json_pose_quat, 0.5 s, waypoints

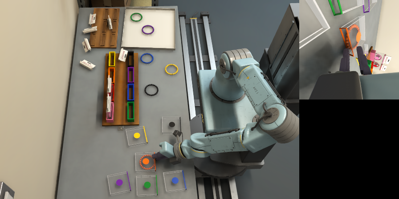R 389 322 18, 82 1 -58, 58 0 82, 18. Base. Camera 442 833 1281, -2 -53 -85, -100 3 0
{"arm": {"position": [0.389, 0.322, 0.018], "rotation": [0.323, 0.627, 0.629, 0.328], "gripper": 0.018}, "base": [0.000, 0.000, 0.000]}

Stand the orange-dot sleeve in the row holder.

{"arm": {"position": [0.400, 0.322, 0.017], "rotation": [0.330, 0.626, 0.625, 0.330]}}
